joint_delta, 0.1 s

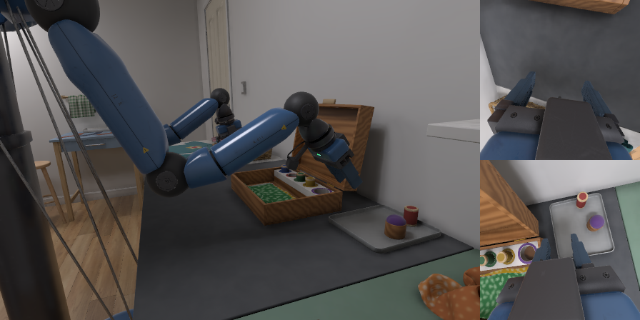R joints 20 19 101 6 -83 -9, 633 -388 117, 60 -10 -80, -17 -99 0, 43. L joints -10 22 102 0 -109 -91, 581 130 105, 24 -5 -97, -95 17 -25, 94. Torso joints 658. Base. Camera 107 -834 332, 44 87 -24, 89 -46 -4

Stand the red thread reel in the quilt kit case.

R531541437516511473500 B500500500
